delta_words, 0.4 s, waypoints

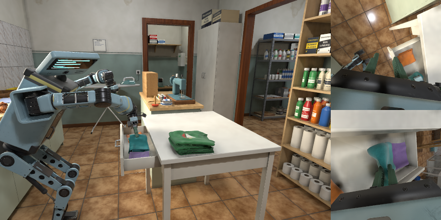R -191 488 1194, 28 78 -56, 19 -61 -77, 12. L -430 310 1550, 18 98 4, 91 -15 -39, 40. Base. Camera 1291, 0 25 97, 100 -1 0

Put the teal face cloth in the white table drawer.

R left 8 down 14 away 31 tipaway 0 close 3 L right 0
